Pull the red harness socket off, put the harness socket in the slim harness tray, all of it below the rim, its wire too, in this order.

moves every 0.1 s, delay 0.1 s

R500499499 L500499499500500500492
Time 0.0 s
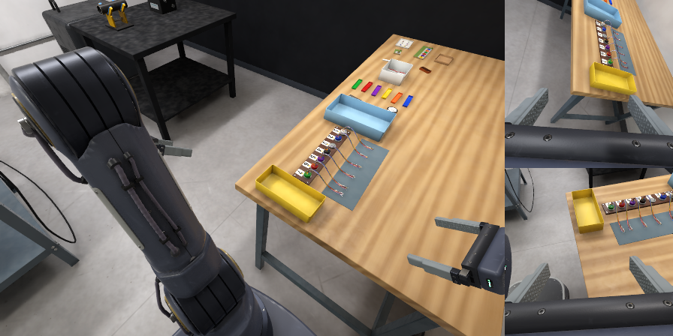C549 R588620305451563560575496566110e591541210 L452618370574555539564461433110e454538306

L506501500
L515503501501500502485
L528506503502501503500
L539508504502501504492
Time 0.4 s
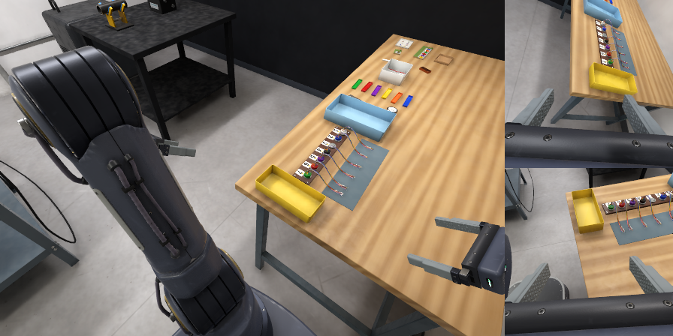C549 R588620305451563560575497566110e591541210 L458620371573556539564463432095e456537304

L546511506502501505500
L550512506503501506492
L551512506503501506500
L550512506503500505493
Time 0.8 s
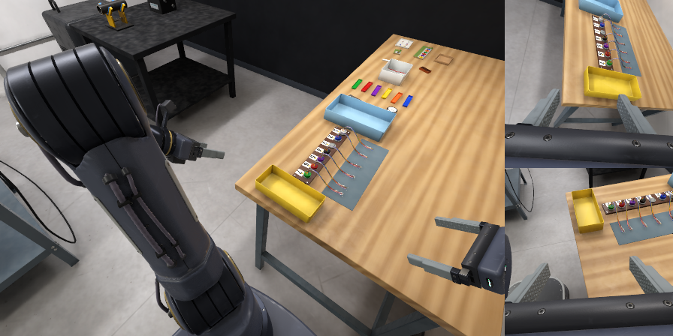C549 R588620305450563560575497566110e591541210 L479625374569560540565471430079e460535299

L550512507503500505500
L551513507503501506492
L552514508503501506500
L550515508503501505492
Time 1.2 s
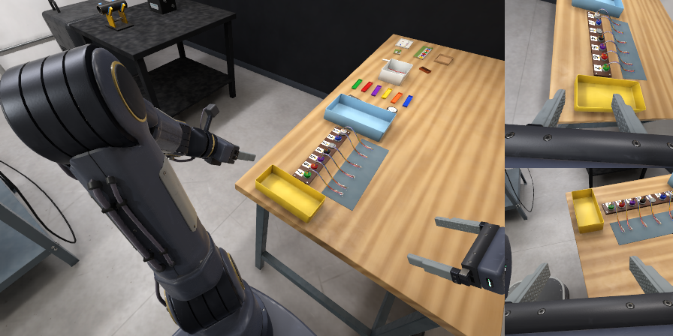C549 R588620305450563560575497566110e591541210 L500631378565564542567479428064e459536301

L550516509503501505500
L548516510503501505493
L541515508502501505500
L532512506502500504500
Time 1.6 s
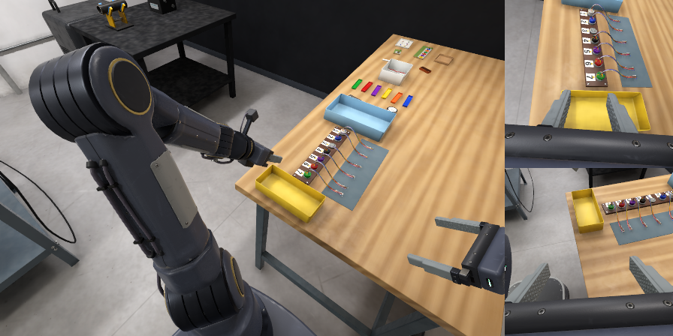C549 R588620305451563560575497566110e591541210 L520638381561567543567487427049e457540313

L524508506502500502500e496512523
L521508505502500502500e497513523
L520509505501500502492e507509521
L522511505501501503500e523504519
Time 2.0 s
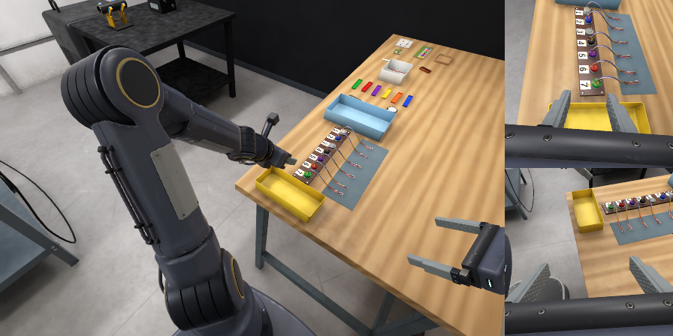C549 R588620305451563560575497566110e591541210 L530642384558568544567491426041e457545322

L523512507502501503500e534501516
L523512507502501503500
L523513508502500503500
L525518510502500503500
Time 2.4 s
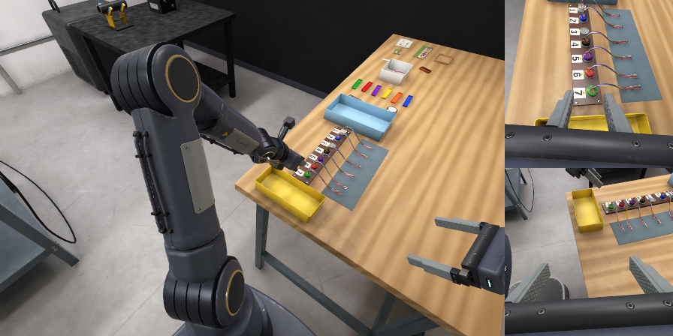C549 R588620305451563560575497566110e591541210 L540648387556570545566495425041e472546328

L524520511503500504500
L517517510502500503500
L510511506501501502500
hold
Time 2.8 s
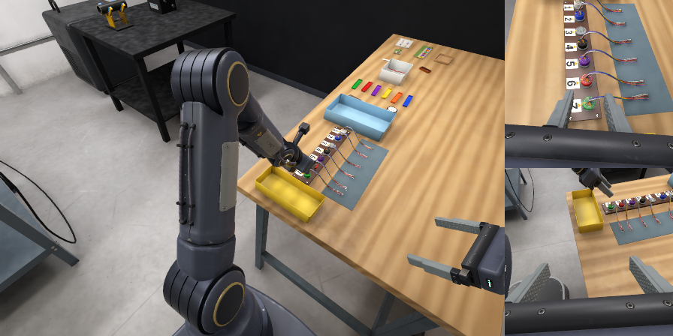C549 R588620305450563560575497566110e590541210 L548656391553571546566500425041e486549333

L500500499501500500500
L500499499
hold
hold
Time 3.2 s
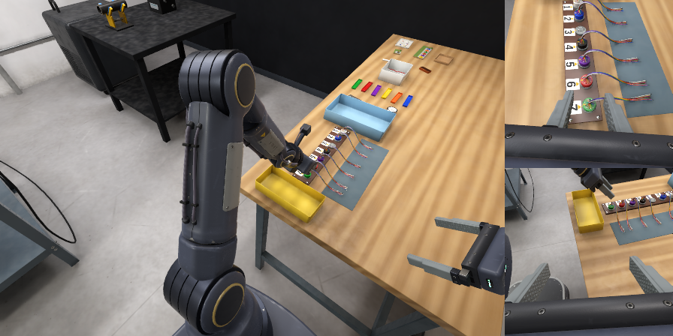C549 R588620305450563560575497566110e590541210 L548656391553571547566500425041e487549333

hold
hold
L499498499
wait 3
L504505504499501501500
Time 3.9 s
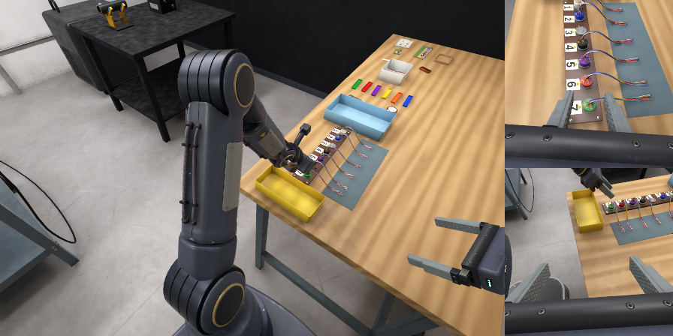C549 R588620305450563560575497566110e590541210 L548656391553571547566500425041e487549333

L509511510498501502500
L514516515498502502500
L516519516498502502500
L514519514499502502500
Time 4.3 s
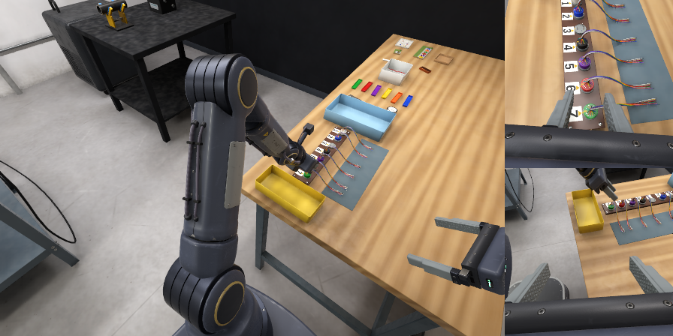C549 R588620305450563560575497566110e590541210 L553662397552574543564500423041e489556340

L512517511
L510515508
L508511506500500500500
L505508504
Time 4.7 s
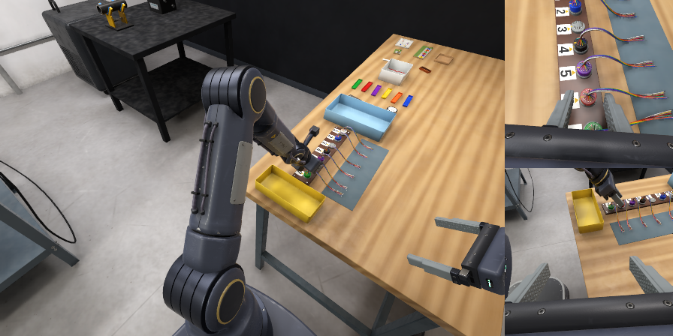C549 R588620305450563560575497566110e590541209 L558669401552574543563500423041e493562345

L502505502
L501502501
hold
L500499499
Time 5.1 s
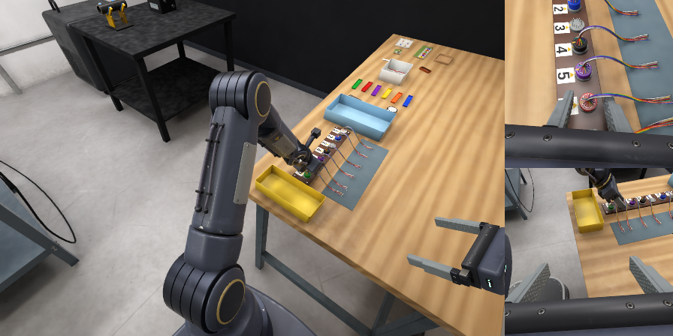C549 R588620305450563560575497566110e590541209 L559671402551574542563500423041e494564346

L500499499500500500469
hold
hold
hold
hold
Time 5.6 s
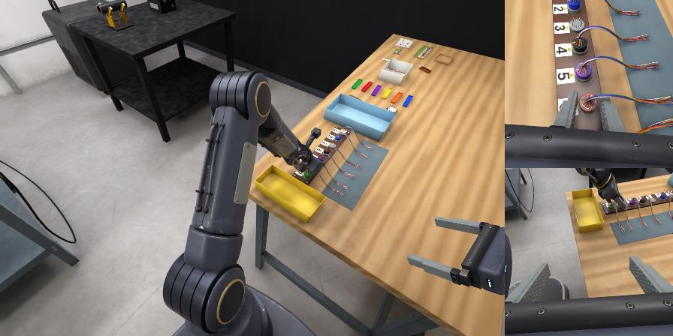C549 R588620305450563560575497566110e590541209 L559671402551575542563500423024e494564346

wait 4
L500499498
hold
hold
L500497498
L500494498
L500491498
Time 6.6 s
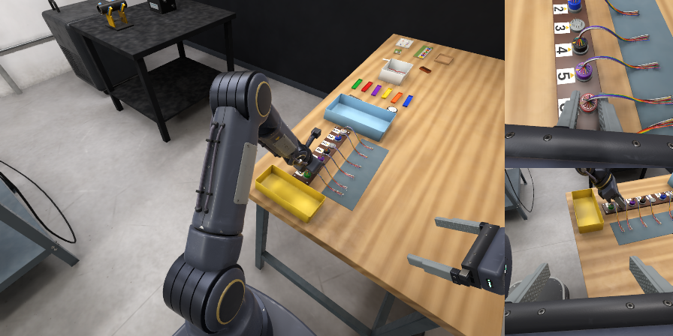C549 R587620305450563560575497566110e590541209 L559671402551575542564500423024e494563345

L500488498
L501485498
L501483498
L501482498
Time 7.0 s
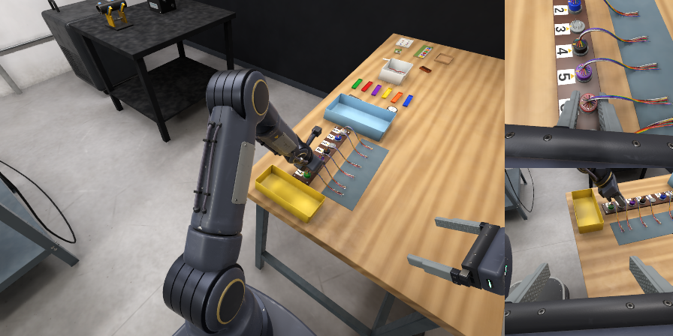C549 R587620305450563560575496566110e590540209 L559667402551575542563500423024e492561344

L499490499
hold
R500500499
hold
